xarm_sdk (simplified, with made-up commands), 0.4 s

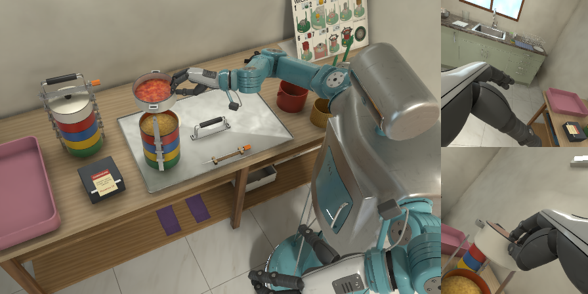R 563 -317 332, 69 -14 -71, 67 -25 70, 0, tips 18 52 116, 24 63 124, 4 61 126. L 436 317 545, 44 -72 -54, -82 -57 10, 96, tips 15 12 123, 21 -106 124, 4 -106 125. Base. Camera 596 560 1137, -12 -62 -77, -99 15 4
right.set_servo_cartesian([562.8, -316.8, 332.2, 135.7, -4.7, 73.9])
right.set_gripper_position(0)
right.move_thumb(17.9, 52.2, 115.7)
right.move_index(23.9, 62.5, 124.3)
right.move_middle(3.5, 61.3, 126.2)
left.set_servo_cartesian([435.8, 316.9, 545.4, 169.4, -56.9, -46.3])
left.set_gripper_position(850)
left.move_thumb(15.1, 11.9, 123.1)
left.move_index(21.2, -105.6, 124.3)
left.move_middle(4.1, -106.2, 125.3)
base.move(0.0, 0.0, 0.0)

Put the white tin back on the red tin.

right.set_servo_cartesian([562.3, -316.5, 300.4, 134.4, -6.7, 74.2])
right.move_thumb(20.5, 65.5, 108.2)
right.move_index(22.1, 50.1, 119.7)
right.move_middle(3.9, 52.7, 121.9)
left.set_servo_cartesian([435.5, 317.0, 545.5, 169.4, -56.9, -46.3])
base.move(-0.1, 0.0, 0.0)
